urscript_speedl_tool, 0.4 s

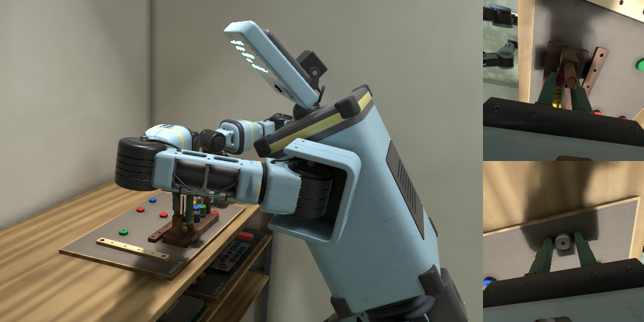R -80 547 1477, 0 100 0, 94 0 -35, 38. L -137 493 1198, 0 100 0, -94 0 35, 25. Base. Camera 573, 1 26 96, 100 -5 0

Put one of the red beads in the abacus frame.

speedl(in_tool([0.000, 0.000, 0.000, 0.00, 0.00, 0.00]), a=5) # right
rq_move(168) # right
speedl(in_tool([-0.002, -0.001, 0.015, 0.00, 0.00, 0.00]), a=5) # left
rq_move(255) # left
set_base([0.000, 0.000, 0.000])
